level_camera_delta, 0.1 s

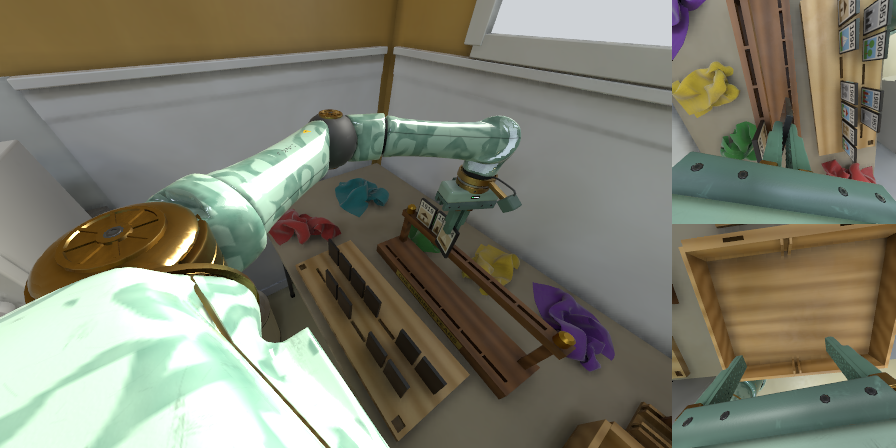R 450 425 -185, 1 100 0, 61 0 -79, 110. L 275 386 401, -2 100 -2, -99 -2 -11, 7. Base. Camera 1406, 0 68 73, 100 0 0

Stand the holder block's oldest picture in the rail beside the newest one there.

R500500500500500500500 L533505496501467499493 B500500500
